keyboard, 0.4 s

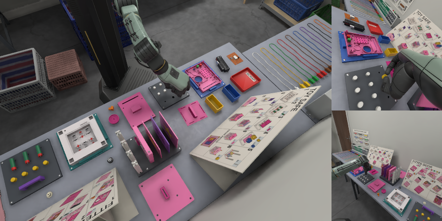R 61 720 463, 0 100 0, 95 0 -30, 1, tips 22 39 129, 25 65 131, 8 53 80, -13 50 71. Base. Camera 770, 1 89 45, 100 -1 0

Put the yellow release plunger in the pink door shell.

> d47 r13 w68 x1 thumb 1 2 -1 index 0 -1 0 middle 0 1 -2 ring 0 1 -1
